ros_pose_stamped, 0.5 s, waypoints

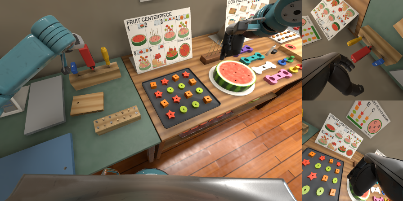R 495 -239 1102, 0 0 -100, 100 0 0, 0, tips 21 44 80, 18 46 124, 6 44 75. L 579 357 1075, 32 84 -43, -84 46 27, 58, tips 15 -10 124, 22 -83 125, 4 -83 125. Base. Camera 134 1 1366, 56 1 -83, 2 -100 0
right_pose: {position: {x: 0.4950, y: -0.2394, z: 1.1021}, orientation: {x: -0.707, y: -0.707, z: 0.001, w: 0.000}}
right_gripper: {position: 0.0000}
right_thumb: {thumb_x: 0.0208, thumb_y: 0.0439, thumb_z: 0.0805}
right_index: {index_x: 0.0176, index_y: 0.0457, index_z: 0.1237}
right_middle: {middle_x: 0.0057, middle_y: 0.0439, middle_z: 0.0747}
left_pose: {position: {x: 0.5789, y: 0.3575, z: 1.0753}, orientation: {x: -0.369, y: 0.762, z: 0.365, w: 0.388}}
left_gripper: {position: 0.0578}
left_thumb: {thumb_x: 0.0155, thumb_y: -0.0102, thumb_z: 0.1239}
left_index: {index_x: 0.0216, index_y: -0.0832, index_z: 0.1253}
left_middle: {middle_x: 0.0040, middle_y: -0.0829, middle_z: 0.1253}
base: {forward: 0.0000, left: 0.0000, turn_left: 0.000}

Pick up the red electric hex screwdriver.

right_pose: {position: {x: 0.4949, y: -0.2396, z: 1.1020}, orientation: {x: -0.707, y: -0.707, z: 0.001, w: 0.000}}
right_thumb: {thumb_x: 0.0209, thumb_y: 0.0441, thumb_z: 0.0802}
right_index: {index_x: 0.0168, index_y: 0.0477, index_z: 0.1242}
right_middle: {middle_x: 0.0057, middle_y: 0.0439, middle_z: 0.0746}
left_pose: {position: {x: 0.6669, y: 0.3803, z: 1.0831}, orientation: {x: -0.482, y: 0.524, z: 0.481, w: 0.512}}
left_gripper: {position: 0.0579}
left_thumb: {thumb_x: 0.0155, thumb_y: -0.0101, thumb_z: 0.1239}
left_index: {index_x: 0.0216, index_y: -0.0834, index_z: 0.1253}
left_middle: {middle_x: 0.0040, middle_y: -0.0830, middle_z: 0.1253}
